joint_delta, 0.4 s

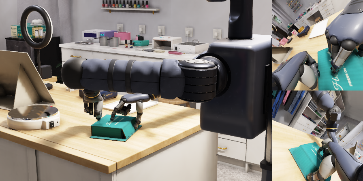R joints 83 44 -104 119 21 -31 67, 507 -10 43, 26 30 -92, 62 68 40, 55, tips 18 -3 124, 15 91 126, 6 43 74, -10 41 66, -22 39 60. L joints 93 27 -106 84 90 -39 6, 604 22 31, 0 0 -100, -60 80 0, 0, tips 21 -44 80, 16 -52 126, 6 -43 74, -10 -40 66, -22 -39 60. Torso joints 672. Base. Camera -500 1237 538, 59 -78 -23, -80 -60 -2

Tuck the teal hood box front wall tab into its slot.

R485500508490478510502478t491520500i500500500m500500500r500500500l500501500 L500498499504500500503500t500500500i501504499m500500499r500500500l500500500
